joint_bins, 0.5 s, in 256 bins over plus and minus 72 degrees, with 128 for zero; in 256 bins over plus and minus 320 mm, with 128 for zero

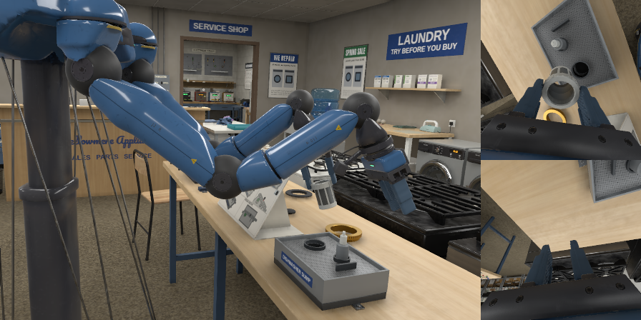R joints 8 47 79 0 -98 -16, 747 -309 272, 46 -6 -89, -12 98 -13, 32. L joints -26 44 86 0 -110 95, 636 -61 259, 30 -15 -94, -88 34 -33, 58. Torso joints 728. Base. Camera 354 -1094 510, 5 98 -19, 100 -5 4

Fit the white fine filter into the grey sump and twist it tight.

128 128 128 128 128 128 88 128 138 83 128 131 137 138 128 128 128 128
